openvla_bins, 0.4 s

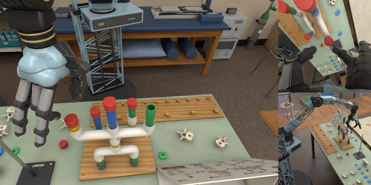R -197 29 446, -3 73 68, -41 61 -68, 51, tips 0 -38 176, 30 110 169, 0 36 178, -30 110 168. Base. Camera 1421, 2 -73 -69

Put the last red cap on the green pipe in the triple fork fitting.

99 112 192 126 164 161 94 128 128 128 128 136 121 128 128 128 128 132 124 128 128 128
